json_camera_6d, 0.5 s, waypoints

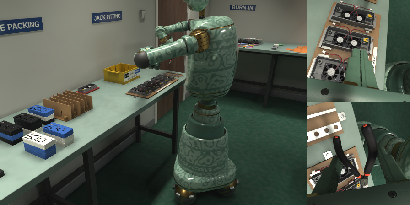R 150 -364 2004, 48 87 13, 72 -31 -62, 56. L 24 -240 1800, 36 34 87, 88 18 -44, 0. Base. Camera 607, 0 -92 -38
{"right": {"position": [0.150, -0.364, 2.004], "rotation": [0.502, -0.389, 0.772, 0.719, -0.308, -0.623], "gripper": 0.056}, "left": {"position": [0.024, -0.240, 1.800], "rotation": [0.301, -0.925, 0.231, 0.881, 0.178, -0.438], "gripper": 0.000}, "base": [0.000, 0.000, 0.000]}

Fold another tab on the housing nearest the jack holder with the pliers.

{"right": {"position": [0.156, -0.301, 2.024], "rotation": [0.502, -0.390, 0.772, 0.719, -0.308, -0.623], "gripper": 0.047}, "left": {"position": [0.066, -0.261, 1.880], "rotation": [0.302, -0.925, 0.231, 0.881, 0.179, -0.438], "gripper": 0.005}, "base": [0.000, 0.000, 0.000]}
